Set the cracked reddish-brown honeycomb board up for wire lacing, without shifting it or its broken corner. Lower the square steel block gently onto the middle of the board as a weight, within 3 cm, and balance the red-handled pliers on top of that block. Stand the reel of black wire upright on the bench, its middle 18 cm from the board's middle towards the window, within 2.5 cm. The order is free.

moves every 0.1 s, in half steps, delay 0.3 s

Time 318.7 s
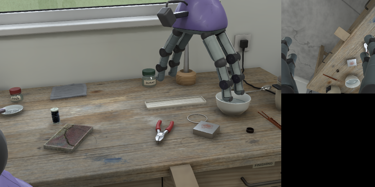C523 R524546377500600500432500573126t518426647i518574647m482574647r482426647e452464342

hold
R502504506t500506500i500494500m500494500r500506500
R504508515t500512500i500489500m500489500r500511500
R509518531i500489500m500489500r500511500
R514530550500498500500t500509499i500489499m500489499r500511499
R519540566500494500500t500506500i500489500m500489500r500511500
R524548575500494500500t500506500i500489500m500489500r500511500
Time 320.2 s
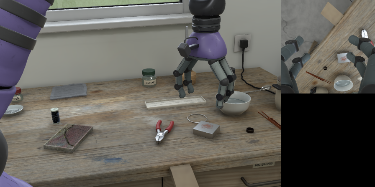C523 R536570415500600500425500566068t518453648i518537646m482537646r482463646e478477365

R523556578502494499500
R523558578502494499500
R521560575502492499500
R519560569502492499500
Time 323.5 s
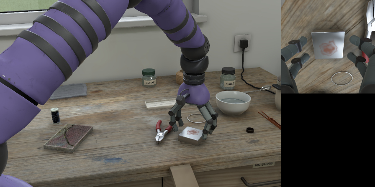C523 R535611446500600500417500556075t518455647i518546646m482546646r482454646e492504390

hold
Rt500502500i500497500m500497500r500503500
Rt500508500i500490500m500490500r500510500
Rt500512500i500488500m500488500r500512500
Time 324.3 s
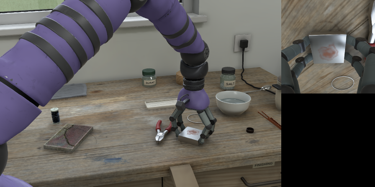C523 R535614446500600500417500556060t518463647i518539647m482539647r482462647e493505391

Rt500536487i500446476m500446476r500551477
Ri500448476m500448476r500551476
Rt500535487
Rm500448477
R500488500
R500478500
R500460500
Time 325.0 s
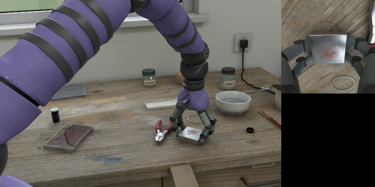C523 R535614446500600500417500556057t518464646i518537646m482537646r482464646e493505391

R500450500
R500454500
R500470500
R500484500
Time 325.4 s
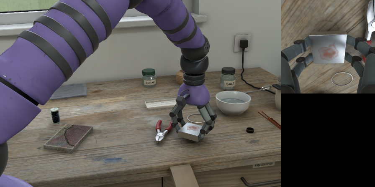C523 R535609446500600500417500556057t518464646i518537646m482537646r482464646e492503390

hold
hold
R487494500500498500500
R473494501
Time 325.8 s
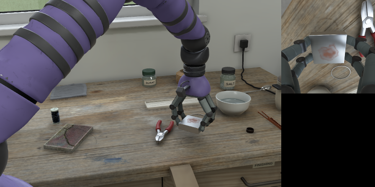C523 R535604446500600500417500556057t518464646i518537646m482537646r482464646e491500388

R450494504500498500500e471478505
R428494503500494500500e459470507
R410492505500490500500
R402492505500490500500
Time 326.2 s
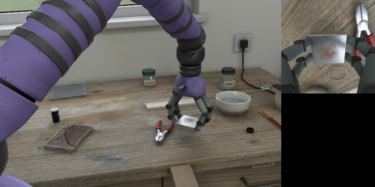C523 R529604446500600500416500555057t518464646i518537646m482537646r482464646e488498389

R398494506500488500500
R397494508500488500500
R397494508500488500500
R398492506500488500500
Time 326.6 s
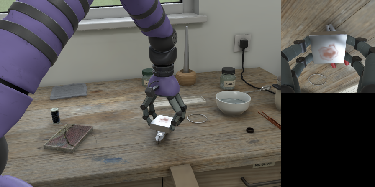C523 R508603448500600500412500547057t518464646i518537646m482537646r482464646e477490389

R398492506498488501500
R398494506498488501500
R398494506501488502500
R398494506501488502500
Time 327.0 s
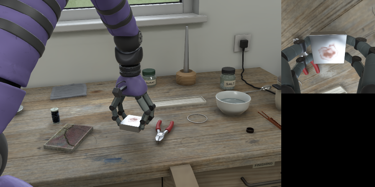C523 R488603449500600500408500540057t518464646i518537646m482537646r482464646e469486389

R398492506500488500500
R398494506500488500500
R402498505500490500500
R410504505498492501500
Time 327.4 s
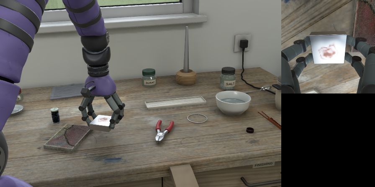C523 R463602451500600500405500530057t518464646i518537646m482537646r482464646e457483390

R430516504
R454526503501498502500
R479526499
R494518499
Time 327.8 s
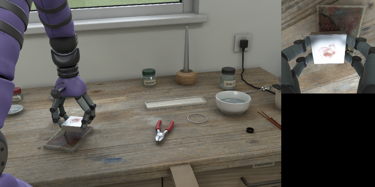C523 R443605452500600499403500525057t518464646i518537646m482537646r482464646e448484394

R500510500
R501504502
hold
R502496499
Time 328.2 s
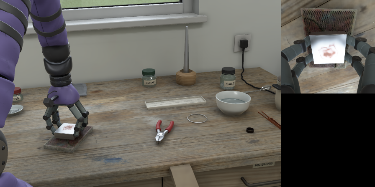C523 R440610452500600500403500524057t518464646i518537646m482537646r482464646e447486397

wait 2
R499500498t500519496i500471493m500471493r500528493
Rt500501500i500499500m500499500r500501500
Rt500499500i500501500m500501500r500499500
Rt500499500i500501500m500501500r500499500
Rt500499500i500501500m500501500r500499500
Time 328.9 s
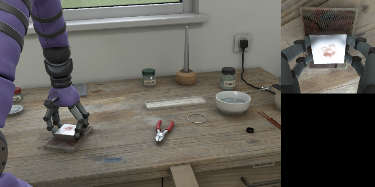C523 R440610453499600500403499524058t518463646i518538646m482538646r482463646e448486397

Rt500498500i500502500m500502500r500498500
Rt500494500i500506500m500506500r500494500
Rr500494500
Rt500496500i500503500m500503500r500496500
Rt500499500
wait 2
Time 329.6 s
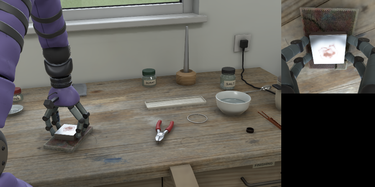C523 R440611452499600500403499524071t518457647i518544646m482544646r482457647e447486397

R500488500t500499500i500501500m500501500r500499500
R503476500
R511458501
R527448505r500499500
R555460508
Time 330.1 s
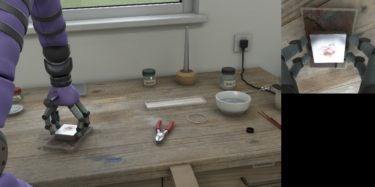C523 R440608452500600500403499524074t518455647i518545646m482545646r482456647e448485395

R581480510e529500492
R595494511
R594504513
R597508513
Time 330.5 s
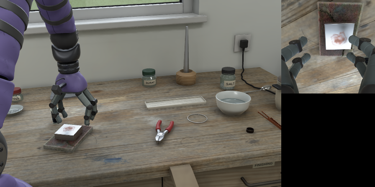C523 R449600454500600500403499524074t518455647i518545646m482545646r482455647e451482391

R597508513
R595506511
R594506513
R595506514500502497500
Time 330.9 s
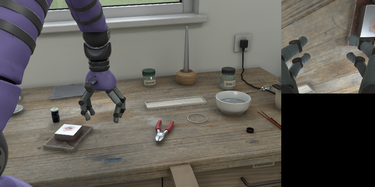C523 R474601457499600500403499524074t518455647i518545646m482545646r482455647e463487393

R595508511
R593506511
R588506512500500500500
R574506510
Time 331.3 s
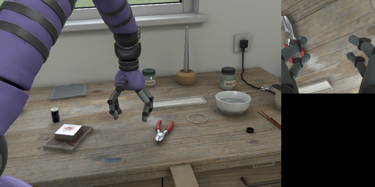C523 R495603460500600500403500525074t518455647i518545646m482545646r482455647e473493395

R559504507
R539502505
R524502504
R510500503
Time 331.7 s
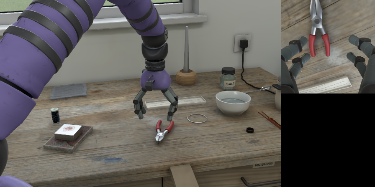C523 R510604462500600500403500525074t518455647i518545646m482545646r482455647e480499396

hold
hold
R498510501
R498524501t500503500i500497500m500497500r500503500
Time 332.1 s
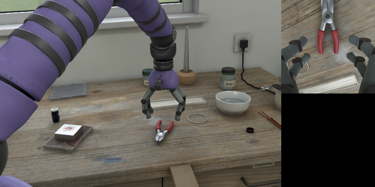C523 R515604462500600500403500525074t518455647i518545646m482545646r482455647e483502396

R501538502i500495500m500495500r500505500
R501542502t500509499i500486499m500486499r500514499
R500534500t500501500i500499500m500499500r500501500
R498520501t500501500i500501500m500501500r500499500
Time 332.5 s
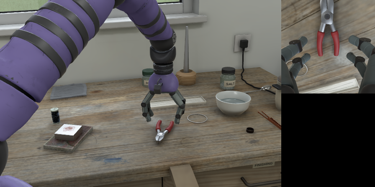C523 R515609463500600500403500525070t518457647i518543646m482543646r482457647e484505398

R499510498
hold
hold
Rt500503500i500497500m500497500r500503500
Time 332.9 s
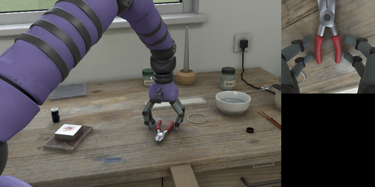C523 R515615463500600500403500525065t518460646i518540646m482540646r482460646e485508399

Rt500508500i500491500m500491500r500509500
Rt500512500i500488500m500488500r500512500
Rt500512500i500488500m500488500r500512500
Rt500501500i500499500m500499500r500502500
Rt500503499i500493499m500490498r500510498
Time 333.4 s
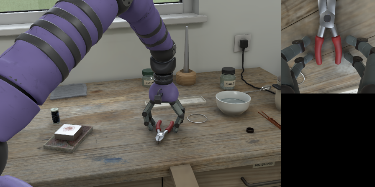C523 R515615463500600500403500525060t518462646i518538646m482538646r482462646e485507399

Rt500511496i500483495m500479494r500521494
Rt500516495i500475492m500473492r500527492
Ri500477493r500527492
Ri500478493
R500496500
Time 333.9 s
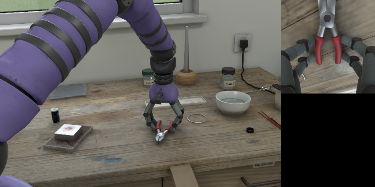C523 R515615463500600500403500525042t518471646i518529646m482532646r482468646e485507399

R498488501
R495478504
R483464514
R471452525
R467450529
R470460523
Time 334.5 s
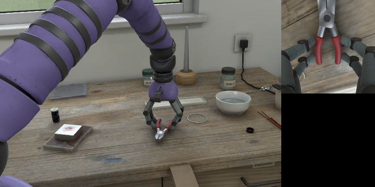C523 R515613463500600500403500525042t518471646i518529646m482532646r482468646e484506399

R478472517
R486482511
R494490505
hold
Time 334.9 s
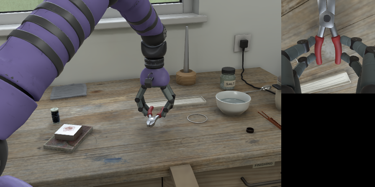C523 R508602469500600500403500525042t518471646i518529646m482532646r482468646e479503400

hold
R490498497
R475498494
R450494491
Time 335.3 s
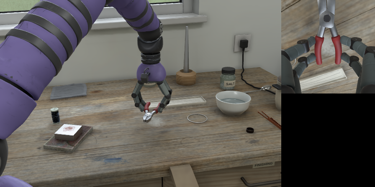C523 R506601470500600500403500525042t518471646i518529646m482532646r482468646e479503400

R428494486
R410494482
R403494480e447460491
R400492479
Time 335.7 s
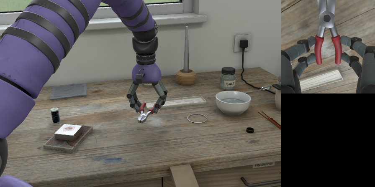C523 R500601469500600500403500525042t518471646i518529646m482532646r482468646e476500399

R398492481
R398492481
R398494481
R400494479
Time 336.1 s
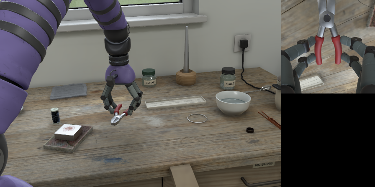C523 R477600465500600500403500525042t518471646i518529646m482532646r482468646e462490396

R403498480
R415510483
R433522486
R461528492
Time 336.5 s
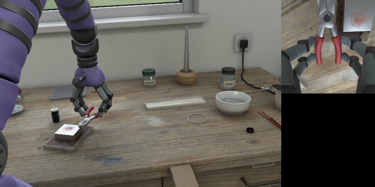C523 R454599460500600500403500525042t518471646i518529646m482532646r482468646e452485394

R485526497
R497520500
R500510500
R502504499
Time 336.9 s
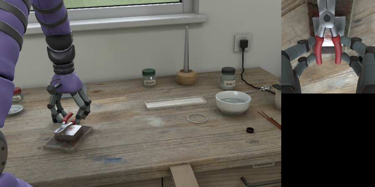C523 R442603458500600500403500525042t518471646i518529646m482532646r482468646e448485396

hold
hold
hold
R500500500t500507498i500489497m500487497r500514497
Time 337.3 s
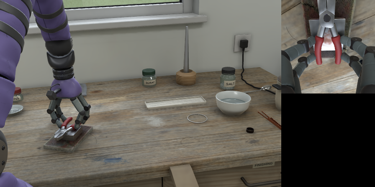C523 R442606458500600500403500525042t518471646i518529646m482532646r482468646e448487398

Rt500501500i500499500m500499500r500501500
Rt500499500i500501500m500501500r500499500
Rt500498500i500501500m500501500r500499500
Rt500498500i500502500m500502500r500498500
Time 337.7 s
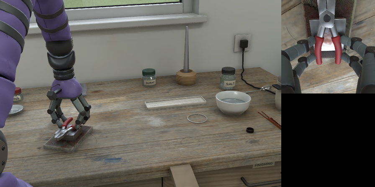C523 R442606458500600500403500525042t518471646i518529646m482533646r482467646e448487398

Rt500498500i500502500m500502500r500498500
Rt500493500i500509500m500507500r500494500
Ri500508500m500505500r500495500
Rm500503500r500497500
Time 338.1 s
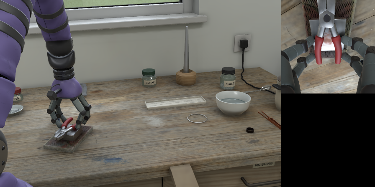C523 R442606458500600500403500525047t518468646i518531646m482535646r482465647e448487398

hold
Rt500499501i500501501
hold
hold
R500490500
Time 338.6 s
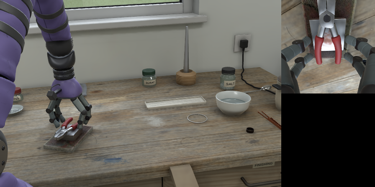C523 R442606458500600500403500525062t518461646i518540646m482539646r482460647e448487398

R498478501
R492460506500502500500
R484450515500504500500t500503500i500497500m500497500r500503500
R462460532500510500500t500505500i500495500m500495500r500505500
R443478550500518500500t500505500
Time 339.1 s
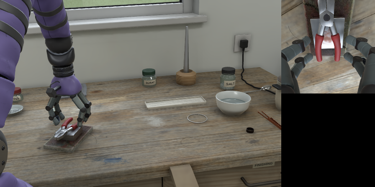C523 R441602458500600500403500525063t518461647i518539647m482539646r482460647e447485396

R436496558500520500500t500505500i500495500m500495500r500505500
R439504555500520500500t500505500i500495500m500495500r500505500
R449508545500516500500i500495500m500495500r500505500
R459506535500512500500t500503499i500496499r500504499
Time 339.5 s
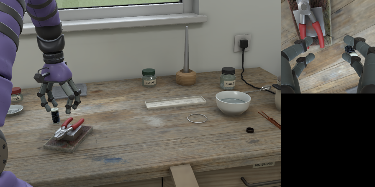C523 R430596468500600500407500536053t518466647i518535647m482535646r482465647e441488400

R473504524t500509498i500487497m500488498r500512497
R486502514503502500500t500501500i500499500m500499500r500501500
R493500508
Rt500496501
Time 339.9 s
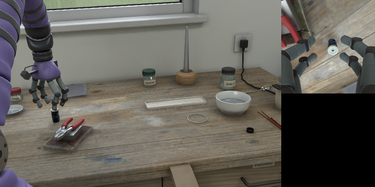C523 R421597477500600499411500545041t518472646i518529646m482529646r482471646e436495406

hold
Rt500499500
R500500497
R499510498
R499524498t500503500i500497500m500498500r500503500e491510507
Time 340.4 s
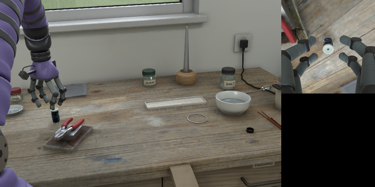C523 R420598478500600500411500545043t518471647i518529647m482529646r482471646e435495406

R499538498t500505500i500495500m500495500r500505500
R499542498t500505500i500495500
R500534500i500496500m500496500r500504500
R499522498t500505499i500493499m500494499r500507499
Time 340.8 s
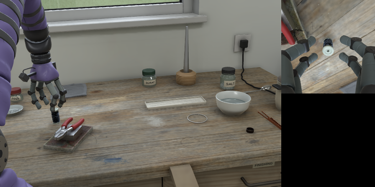C523 R420601477500600500411500545041t518472647i518528647m482529646r482472646e434497407

R499508498t500501500i500499500m500499500r500501500
hold
Rt500501501i500498501m500499501r500501501
Rt500504500i500495500m500496500r500504500
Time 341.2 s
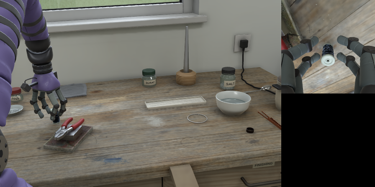C523 R420608477500600500411500545031t518476646i518523647m482524646r482476646e434499409

Rt500505500m500496500
Rt500506500i500494500m500495500r500505500
Rt500505500i500495500m500496500r500505500
Rt500505500i500495500m500501500r500505500
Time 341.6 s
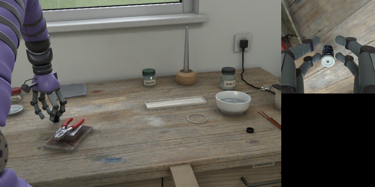C523 R420608477500600500411500545023t518480647i518519647m482521646r482480647e434499409

Rt500505500i500494500m500501500r500506500
Rt500505500i500494500r500507499
Rt500505500i500494500r500507499
Rt500505500i500494500r500507499
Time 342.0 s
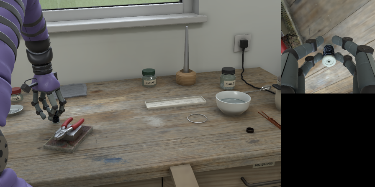C523 R420608477500600500411500545012t518486647i518514647m482521647r482482647e434499409

Rt500505500i500494499r500502499
Rt500505500i500494500
Rt500505500i500494500
Rt500506499i500493499m500498499
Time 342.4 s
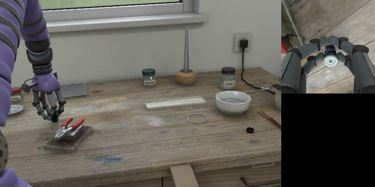C523 R420608477500600501411500545000t518493647i518507647m482523647r482485648e434499409

Rt500504498i500494497m500495498r500505498
Rt500510495i500485493m500486496r500514495
Rt500516491i500476486m500476491r500523490
Rt500521489i500471482m500471488r500529486
R500498500t500520489i500471482
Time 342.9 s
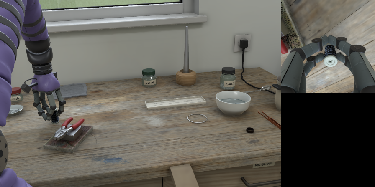C523 R420608477500600500411500545000t518494647i518506648m482522647r482485647e434499409

R500488500m500472488
R500476500
R500460500
R500452500
